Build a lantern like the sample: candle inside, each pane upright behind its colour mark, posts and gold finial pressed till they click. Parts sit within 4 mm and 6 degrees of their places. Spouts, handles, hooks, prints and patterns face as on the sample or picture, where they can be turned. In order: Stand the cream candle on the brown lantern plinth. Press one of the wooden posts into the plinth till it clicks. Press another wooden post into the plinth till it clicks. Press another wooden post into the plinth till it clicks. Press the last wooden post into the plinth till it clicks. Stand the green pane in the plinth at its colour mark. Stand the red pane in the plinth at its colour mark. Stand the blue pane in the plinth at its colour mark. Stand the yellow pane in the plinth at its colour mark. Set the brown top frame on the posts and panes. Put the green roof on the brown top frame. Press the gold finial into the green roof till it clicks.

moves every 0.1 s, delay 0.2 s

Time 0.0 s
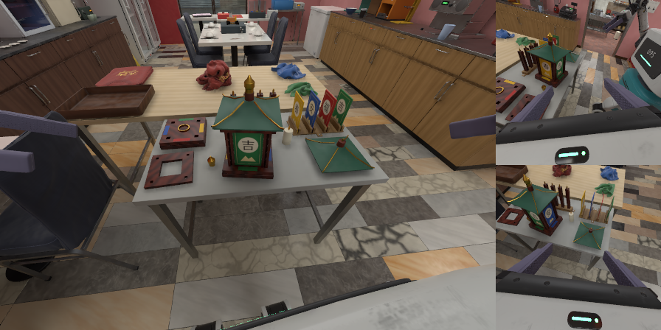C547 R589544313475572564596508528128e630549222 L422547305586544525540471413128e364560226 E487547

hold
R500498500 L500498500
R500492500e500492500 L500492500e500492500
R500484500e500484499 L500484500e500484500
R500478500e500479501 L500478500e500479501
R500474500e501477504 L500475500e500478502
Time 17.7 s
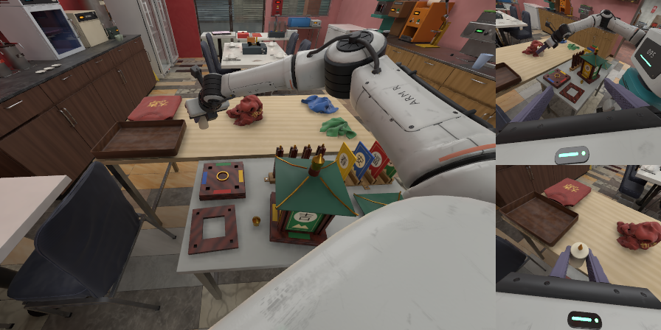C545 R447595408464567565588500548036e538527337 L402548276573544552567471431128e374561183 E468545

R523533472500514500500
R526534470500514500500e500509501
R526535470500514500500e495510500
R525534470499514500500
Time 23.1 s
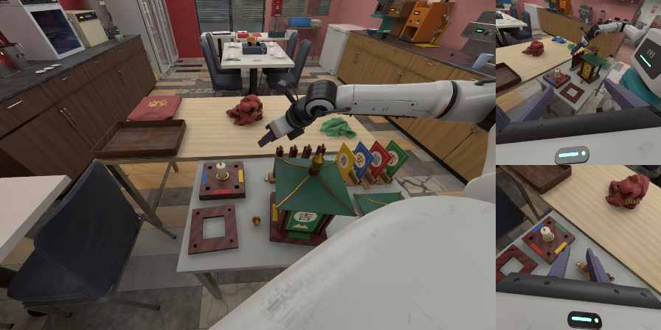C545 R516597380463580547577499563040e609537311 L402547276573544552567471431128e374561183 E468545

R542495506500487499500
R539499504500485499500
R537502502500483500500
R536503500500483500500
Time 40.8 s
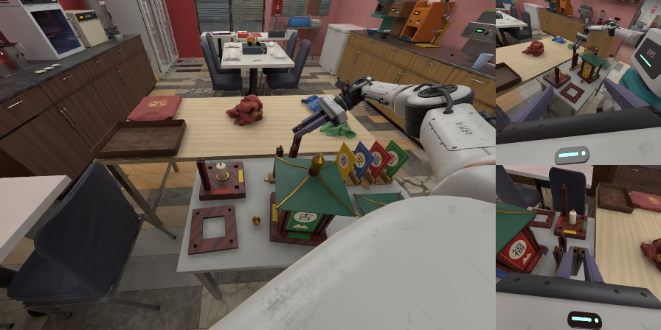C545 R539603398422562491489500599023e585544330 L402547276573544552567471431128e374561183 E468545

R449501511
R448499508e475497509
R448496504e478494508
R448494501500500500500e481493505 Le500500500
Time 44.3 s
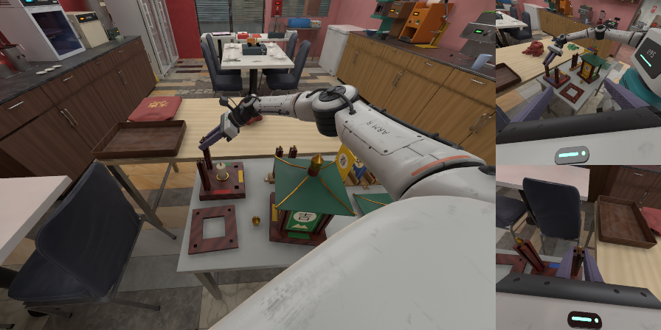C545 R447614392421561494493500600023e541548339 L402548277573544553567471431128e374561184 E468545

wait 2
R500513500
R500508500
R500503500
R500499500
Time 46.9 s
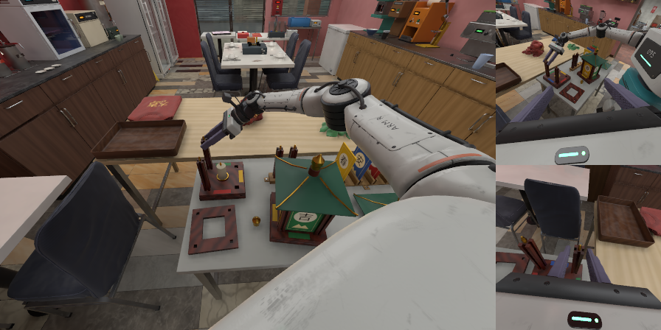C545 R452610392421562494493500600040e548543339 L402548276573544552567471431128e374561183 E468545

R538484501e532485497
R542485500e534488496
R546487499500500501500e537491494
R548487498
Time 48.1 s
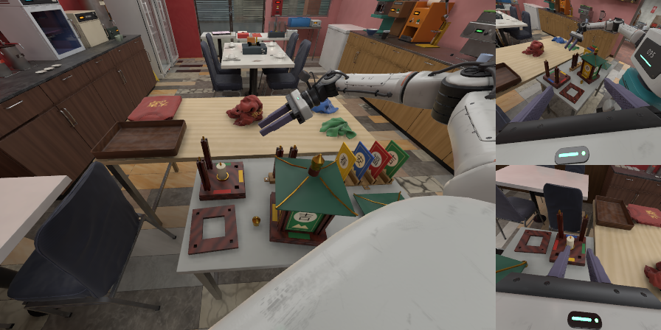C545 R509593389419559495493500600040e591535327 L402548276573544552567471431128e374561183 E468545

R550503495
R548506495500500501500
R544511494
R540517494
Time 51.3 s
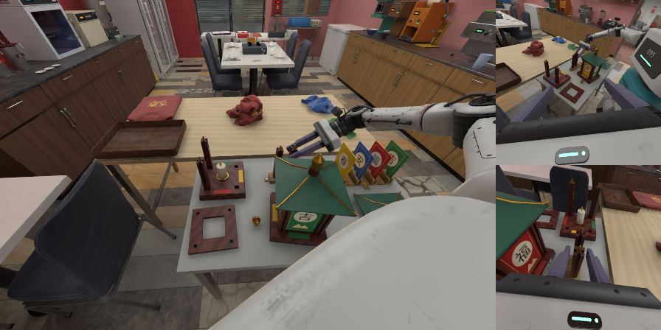C545 R535617382418557495494500600040e600544320 L402548277573544552567471431128e374561183 E468545

hold
hold
hold
hold
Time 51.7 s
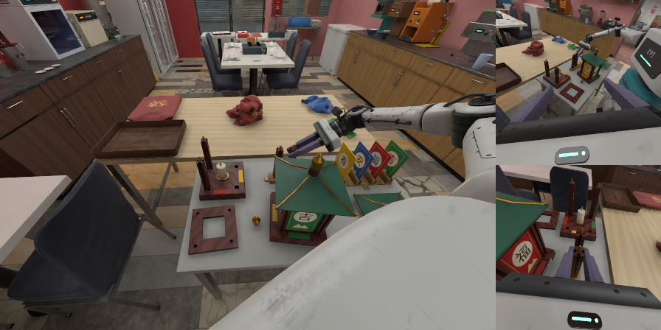C545 R536617382418557495494500600023e601544320 L402548276573544552567471431128e374561183 E468545

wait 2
R500496500
R500491500
R500484501
R499478504
R497472511e496491504 Le500500499
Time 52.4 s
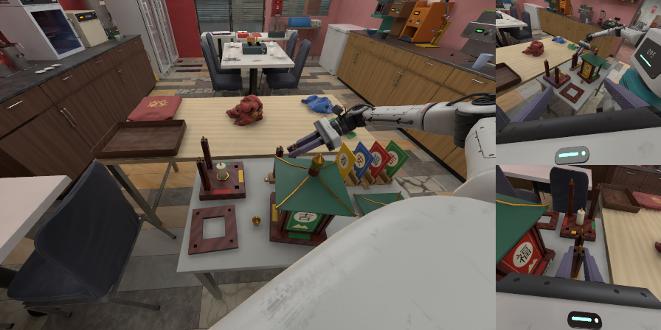C545 R536615382418557495494500600023e601543319 L402548276573544552567471431128e374561183 E468545

R494470519
R487473524500499500500
R479479526
R468486521
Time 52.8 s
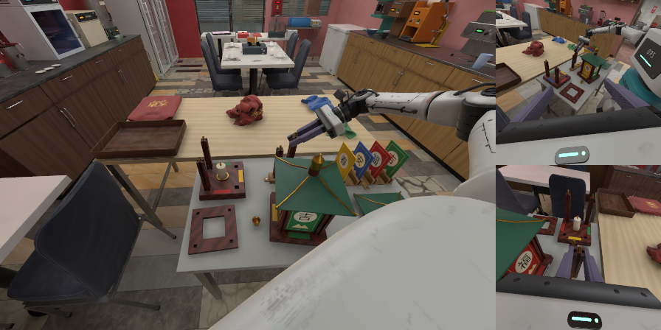C545 R534603387418557495494500600023e600540321 L402547277573544552567471431128e374561183 E468545

R460492513
R453496507
R449500502
R447503499e480496510
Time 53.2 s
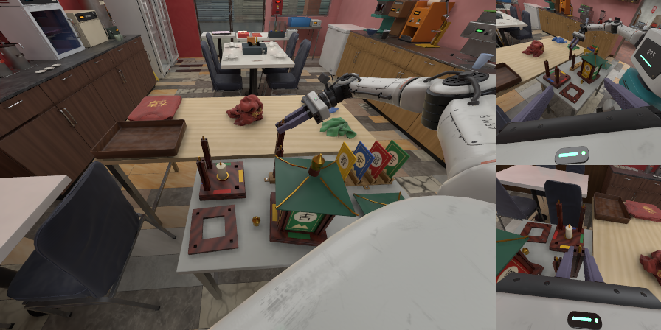C545 R518596396418558494493500600023e586538330 L402547276573544552567471431128e374561183 E468545

R448503498
R449504496
R452507495
R460510496
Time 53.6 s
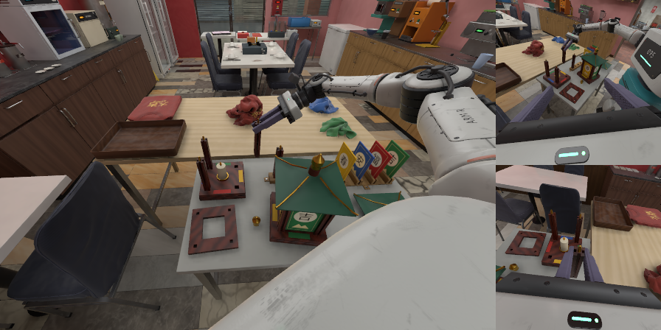C545 R495597396418558494493500600023e577537334 L402547277573544552567471431128e374561183 E468545

R469512496
R481513497
R492513499
R498510500
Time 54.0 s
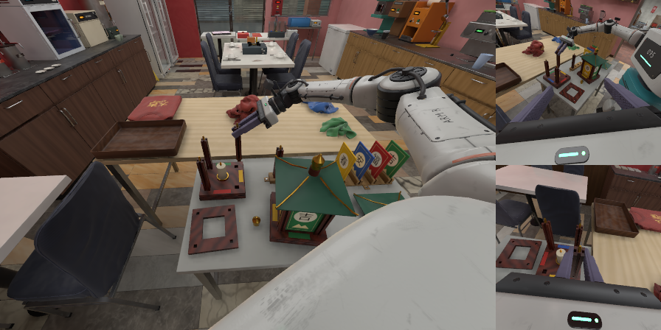C545 R479601394418558494493500600023e570539336 L402547276573544552567471431128e374561183 E468545

R500506500500499500500
R500502500
hold
hold
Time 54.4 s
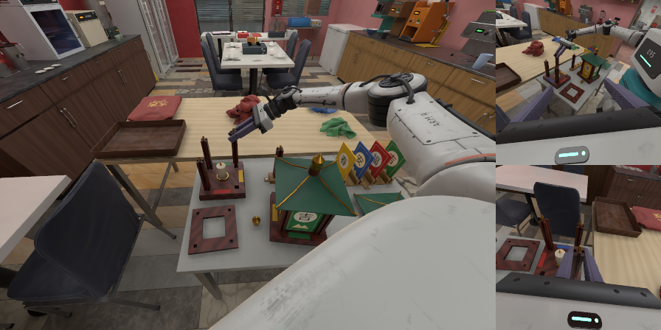C545 R477606394418557494492500600023e568542337 L402547276573544552567471431128e374561183 E468545

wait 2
R501502500
R501505499
R500509499500501501500
R500512500
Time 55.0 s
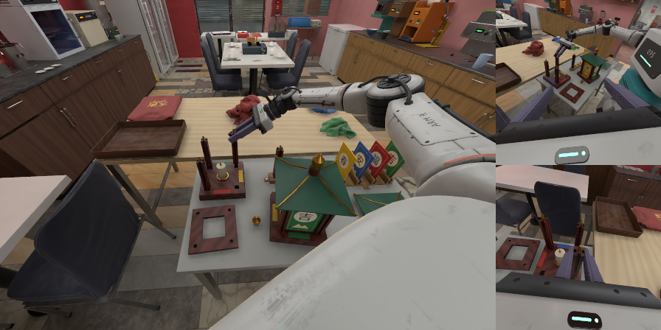C545 R477607393418558493492500600023e568542337 L402547276573544552567471431128e374561183 E468545

R500513500e496503500
R500514500e495504500
R500514500501500499500
R500513500
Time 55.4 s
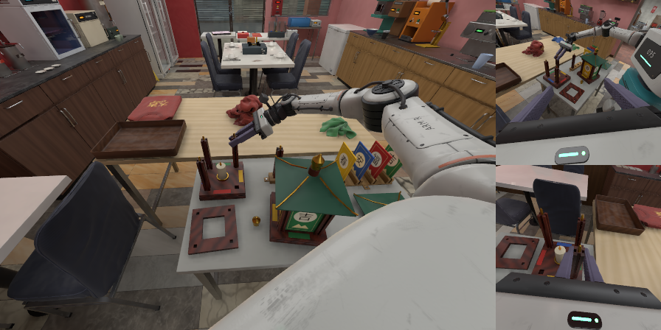C545 R477613393418557494493500600023e566545337 L402547277573544552567471431128e374561183 E468545

R501516500
R501518500
R500518500
hold
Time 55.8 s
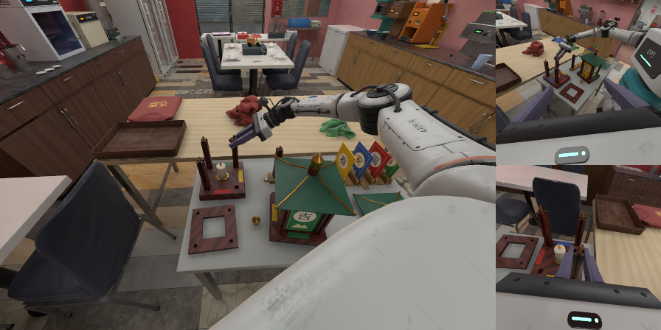C545 R477613394417556494493500600023e565546338 L402547277573543553567471431128e374561184 E468545

hold
R500513500
R500508500
R500503500
R500499500
R500498500
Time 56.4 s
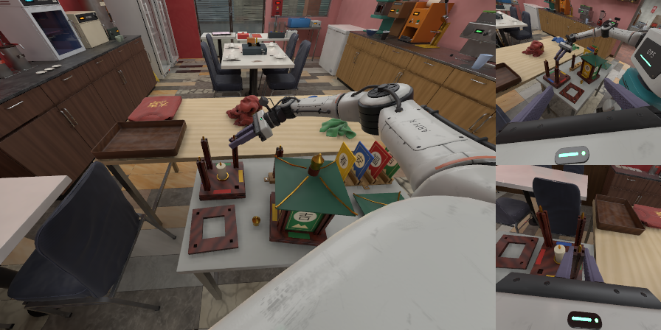C545 R477613394417556494493500600023e566546337 L402547277573544552567471431128e374561183 E468545

hold
hold
R500499500500500499517
hold
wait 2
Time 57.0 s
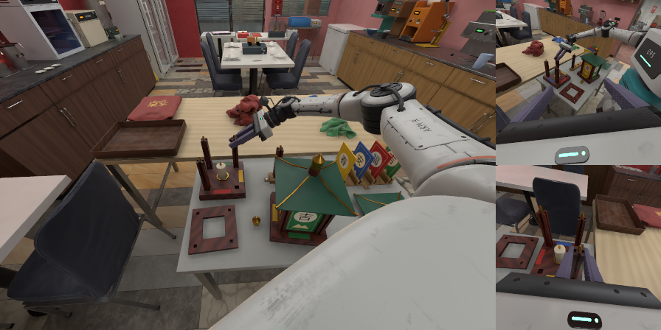C545 R477613393418556494493500600023e567546337 L402547276573544552567471431128e374560183 E468545

R500500500
hold
hold
hold
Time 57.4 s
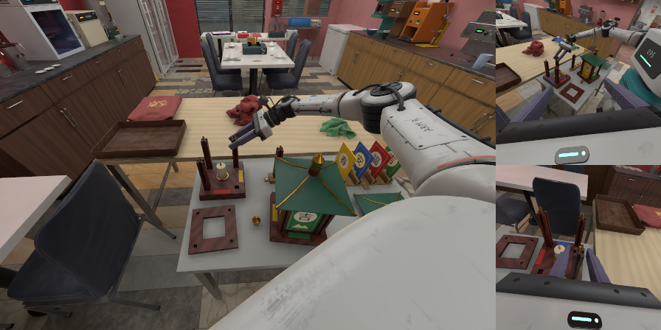C545 R477613393418557494493500600040e566545337 L402547277573544552567471431128e374561183 E468545

hold
R503498500
R507495500
R514491501
R520487501
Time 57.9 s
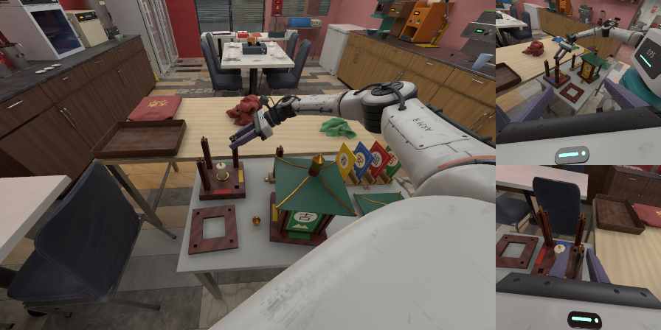C545 R479612393418557494493500600040e568545337 L402547276573544552567471431128e374561183 E468545

R528483499500500499500
R534481497500500498500
R541480494500499497500
R545482490500499495500e532482484
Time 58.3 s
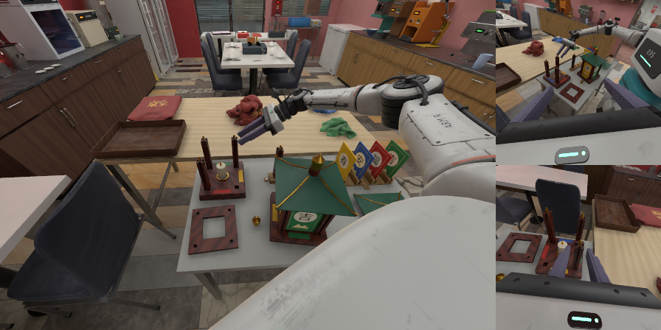C545 R488606393419558495493500600040e574542335 L402547276573544552567471431128e374561183 E468545

R548485487500499494500e534486481
R550487486500499494500e534494479
R551494487500500492500e531498479
R549502487500500490500
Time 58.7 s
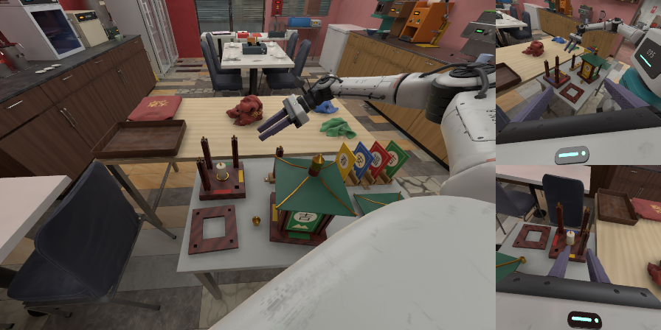C545 R512598388424565495493499600040e593535326 L402547277573544552567471431128e374561183 E468545

R542510488500500490500
R532516491500500491500
R518518495500500493500
R507516497500500495500
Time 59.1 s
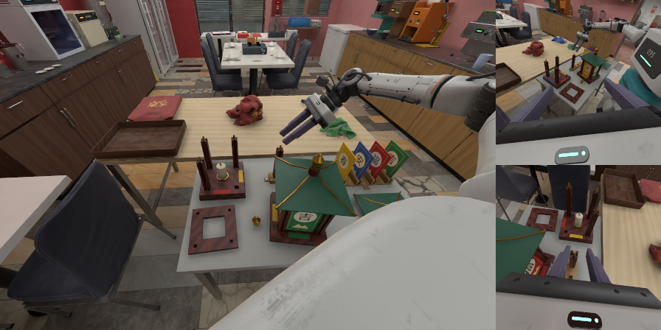C545 R529600384433574496493500600040e601535319 L402548277573544552567471431128e374561183 E468545

R500512498
R497507499
hold
R499501500
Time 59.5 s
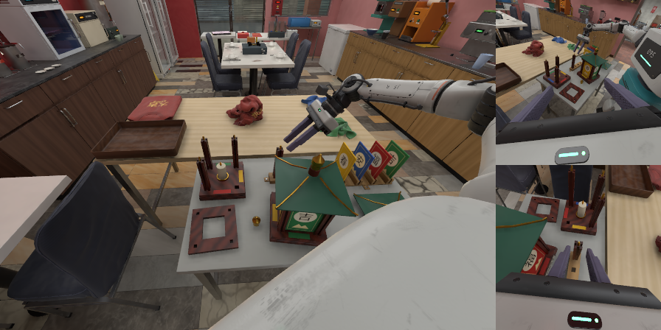C545 R532606382437578496493500600040e603536318 L402548277573544552567471431128e374561183 E468545

hold
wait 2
R498502500
R495505500
R491511499
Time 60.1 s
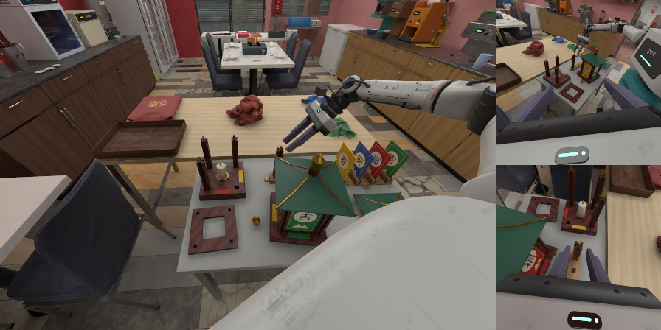C545 R531607382437578496493500600040e602536318 L402548277573544552567471431128e374561183 E468545

R488515498
R486517499
R486518499
R489514499
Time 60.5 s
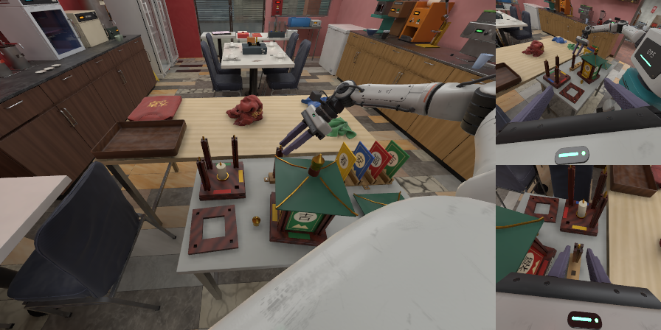C545 R527612382437578496493500600040e600537321 L402548276573544552567471431128e374561183 E468545

R493508500
R497503500
hold
R500500500500501500500
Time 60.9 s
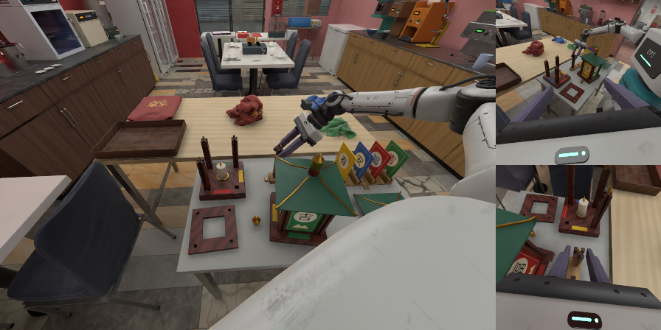C545 R523617382437578496493500600040e597538322 L402548276573544552567471431128e374561183 E468545

R500500500
hold
R500500500500500500460
hold
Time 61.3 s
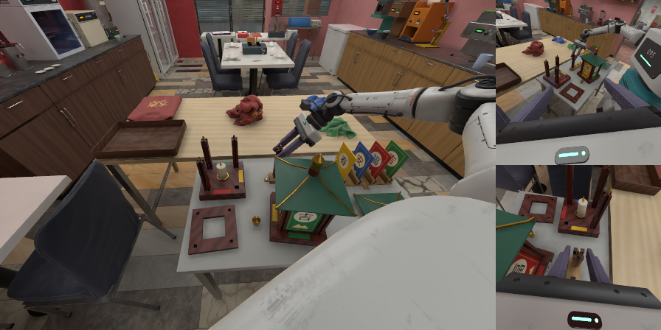C545 R523618382437578496494500600040e598538322 L402548277573544552567471431128e374561183 E468545

hold
hold
hold
hold
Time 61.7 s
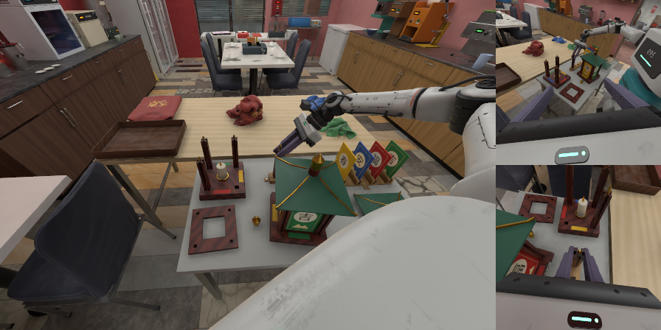C545 R523618382437578496494500600023e598538322 L402548277573544552567471431128e374561183 E468545

R500496500
R500492500
R499484500
R497476499
R490472496
R481472493500499500500
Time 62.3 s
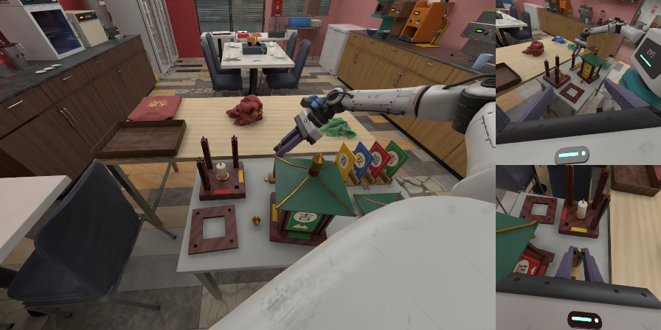C545 R522614381437578496494500600023e599537321 L402548276573544552567471431128e374561183 E468545

R469476490
R460482487
R454489485
R452494482
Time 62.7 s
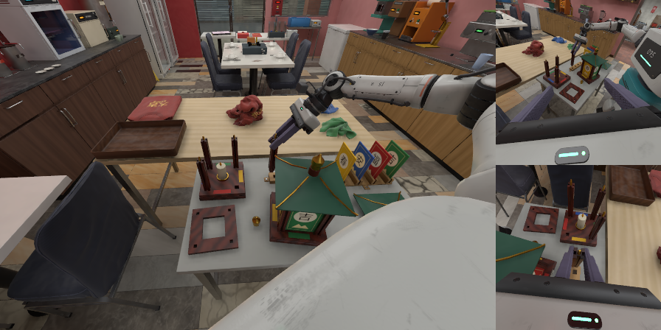C545 R512601378438578496493500600023e597533322 L402548277573544552567471431128e374561183 E468545

R453499480500499501500e481491512
R456502480
R463507482
R473512485
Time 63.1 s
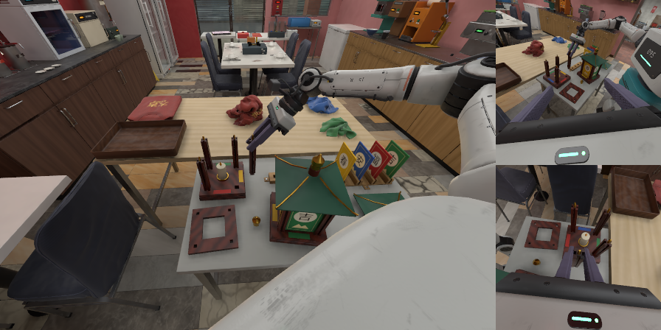C545 R491599370437578495492500600023e589529327 L402547277573544552567471431128e374561183 E468545

R484514490
R493513495
R498510499
R499506500
